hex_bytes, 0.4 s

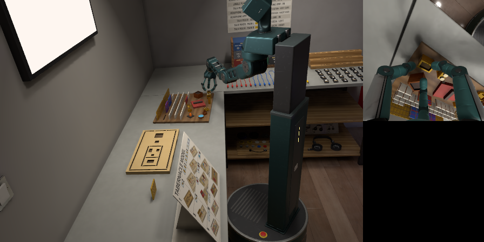R 101 923 2130, -17 98 1, -8 0 -100, 40, tips 0 -28 152, 24 14 153, -24 14 152. Base. Camera 992, -6 48 87, 99 11 0

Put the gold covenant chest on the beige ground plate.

8308048EF80080F800BB2800800800800800800800800800800800800
